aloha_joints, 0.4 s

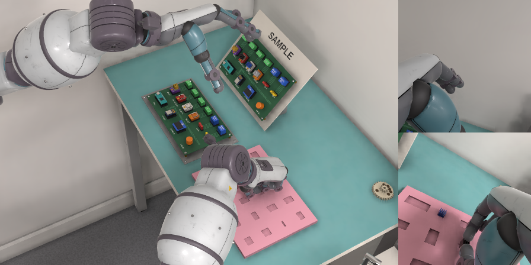R joints 29 36 -22 88 12 -71 52, 737 -421 842, 5 1 -100, 85 -53 3, 0, tips 24 44 133, 27 71 135, 9 56 79. L joints 62 -1 -50 97 15 -70 83, 709 -326 1266, 21 -72 -66, -97 -10 -21, 119, tips 21 14 152, 30 -130 154, 6 -130 154. Torso joints 569. Base. Camera 35 -747 1988, 51 38 -77, 60 -80 0
[1.075, -0.022, -0.866, 1.692, 0.259, -1.223, 1.442, 1.00, 0.021, 0.014, 0.152, 0.030, -0.130, 0.154, 0.006, -0.130, 0.154, 0.514, 0.624, -0.376, 1.532, 0.210, -1.233, 0.902, 0.00, 0.024, 0.044, 0.133, 0.027, 0.071, 0.135, 0.009, 0.056, 0.079, 0.569, 0.000, 0.000, 0.000]

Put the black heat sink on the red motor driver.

[1.074, -0.021, -0.866, 1.691, 0.260, -1.222, 1.442, 1.00, 0.021, 0.013, 0.152, 0.030, -0.130, 0.154, 0.006, -0.130, 0.154, 0.563, 0.592, -0.408, 1.555, 0.191, -1.303, 0.920, 0.00, 0.025, 0.049, 0.131, 0.028, 0.066, 0.133, 0.009, 0.056, 0.078, 0.569, 0.000, 0.000, 0.000]
